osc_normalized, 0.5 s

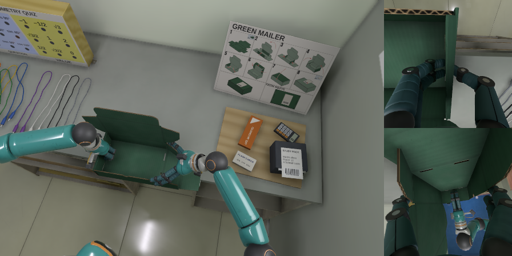R 498 -83 913, 1 79 -61, -99 9 10, 126, tips 0 -81 142, 12 81 142, -12 78 144. L 485 156 867, 5 4 -100, -3 100 4, 4, tips 0 11 140, 12 -11 142, -12 -10 143. Base. Camera 229 -231 1855, 41 7 -91, 23 -97 3

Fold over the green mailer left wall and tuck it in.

[0.000, 0.000, 0.000, 0.000, 0.000, 0.000, -1.00, 0.000, 0.000, 0.000, 0.000, 0.007, 0.001, 0.000, 0.000, 0.000, 0.004, 0.022, -0.007, -0.072, -0.007, 0.001, 1.00, 0.000, -0.014, 0.001, 0.000, 0.037, -0.015, 0.000, 0.036, -0.014, 0.000, 0.000, 0.000]
